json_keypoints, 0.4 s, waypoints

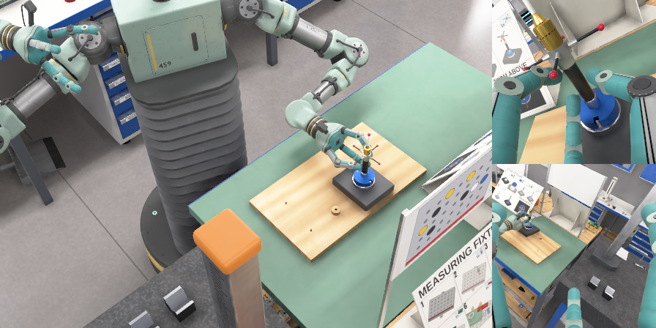R 266 -256 483, 65 75 -7, 74 -65 -17, 142, tips 0 -82 147, 71 41 147, -71 41 147. L 523 373 116, 91 41 -4, 41 -91 1, 31, tips 0 24 146, 20 -12 146, -20 -12 146. Base. Camera 1440 -166 1370, -62 15 -77, 31 95 -7
{"right": {"points": [188.0, -346.0, 491.2, 206.7, -202.5, 496.5, 326.1, -308.6, 468.8], "thumb": [0.0, -81.8, 146.7], "index": [70.7, 40.8, 146.7], "middle": [-70.7, 40.8, 146.7]}, "left": {"points": [414.0, 323.7, 120.8, 533.7, 349.8, 116.6, 513.0, 395.9, 116.0], "thumb": [0.0, 23.7, 146.3], "index": [19.7, -11.8, 146.1], "middle": [-19.6, -12.3, 146.1]}, "base": [0.0, 0.0, 0.000]}

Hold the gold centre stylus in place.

{"right": {"points": [187.9, -346.0, 491.1, 206.5, -202.5, 496.4, 326.0, -308.6, 469.0]}, "left": {"points": [370.3, 303.7, 125.8, 490.6, 327.7, 122.2, 470.0, 375.0, 120.8], "thumb": [0.0, 24.0, 146.9], "index": [19.8, -11.7, 145.9], "middle": [-20.5, -12.3, 146.1]}}
